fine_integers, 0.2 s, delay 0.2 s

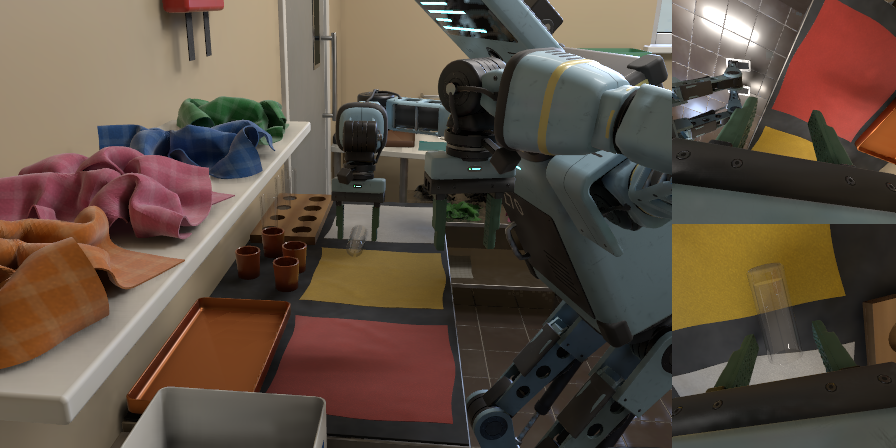R 402 -174 24, 6 17 -98, 95 -31 0, 62. L 345 292 187, 0 1 -100, 100 -9 0, 59. Base. Camera 645 1041 498, -15 -93 -34, -99 16 -1
40201,-17436,2424,-24520,-17744,-2314,6220,34470,29205,18746,-23169,-21190,-107,5899,0,0,0

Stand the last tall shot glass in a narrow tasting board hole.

40069,-17588,2549,-23484,-16906,-4381,6220,34463,29192,18753,-23165,-21186,-116,5899,0,9,0
